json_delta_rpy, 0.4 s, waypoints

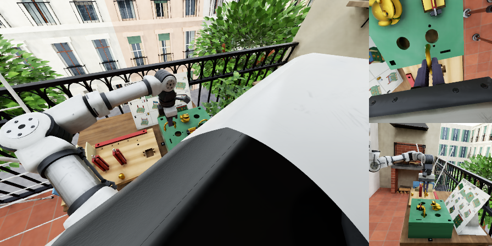R 579 -293 195, 1 1 -100, -93 36 0, 8. Base. Camera 228 -55 639, 49 -47 -73, -69 -72 0

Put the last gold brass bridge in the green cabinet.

{"arm": {"position": {"x": -24.4, "y": -30.3, "z": -22.8}, "rotation": {"roll": -0.7, "pitch": 0.0, "yaw": 0.0}, "grip": 0.00}, "base": {"forward": 0.1, "left": 0.0, "turn_left": 0.0}}
